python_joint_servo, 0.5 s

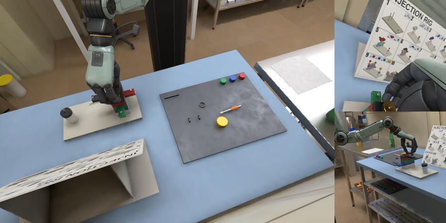R joints 6 6 102 5 -71 -7, 616 -20 130, 0 1 -100, 100 2 0, 14, tips 17 40 148, 31 73 149, 8 74 149, -13 49 73. Torso joints 839. Base. Camera 936 245 600, -51 -14 -85, -20 98 -4
arm.servo_j([0.103, 0.105, 1.772, 0.083, -1.241, -0.123])
arm.gripper.move(0.014)
arm.move_thumb(0.017, 0.040, 0.148)
arm.move_index(0.031, 0.073, 0.149)
arm.move_middle(0.008, 0.074, 0.149)
arm.move_ring(-0.013, 0.049, 0.073)
torso.move(0.839)
base.move(0.000, 0.000, 0.000)

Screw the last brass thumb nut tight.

arm.servo_j([-0.072, 0.126, 1.746, -0.380, -1.350, 0.640])
arm.gripper.move(0.000)
arm.move_thumb(0.027, 0.077, 0.131)
arm.move_index(0.028, 0.057, 0.143)
arm.move_middle(0.007, 0.055, 0.140)
arm.move_ring(-0.013, 0.050, 0.068)
